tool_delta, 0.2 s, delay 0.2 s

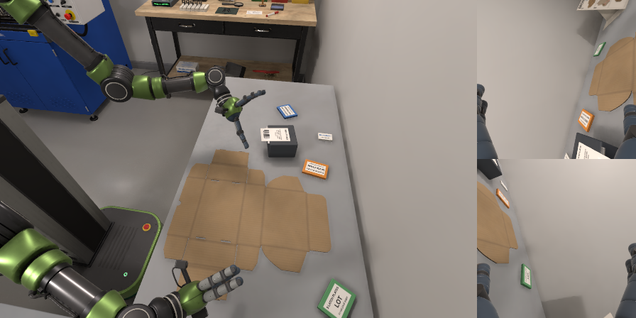R 4 575 172, 89 -15 43, 0 -95 -32, 126, tips 0 -101 128, 12 101 129, -12 101 129. L 58 544 643, 71 -5 -70, -21 94 -28, 126, tips 0 102 128, 12 -101 129, -12 -101 129. Base. Camera 753, 0 75 66, 100 0 0

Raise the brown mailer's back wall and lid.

R488462494t500498498i500501499m500501499 L486538499t500501499i500499499m500499499 B500500500
